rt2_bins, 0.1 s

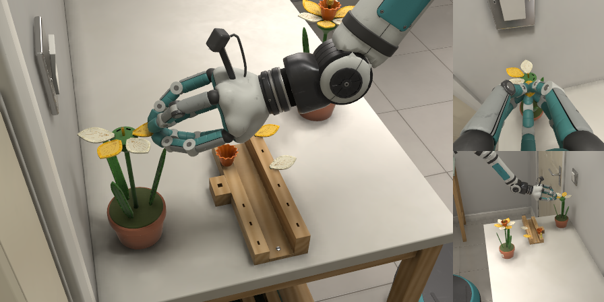R 878 -30 223, 93 -18 -32, -37 -47 -80, 2, tips 0 -10 146, 11 -3 147, 6 10 148, -3 4 146, -13 -3 146. Base. Camera 945 543 704, -20 -71 -68, -96 27 0

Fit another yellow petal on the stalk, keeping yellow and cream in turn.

0 129 131 128 128 128 113 255 128 128 128 128 128 128 128 128 128 128 128 128 128 128 128 128 128 128
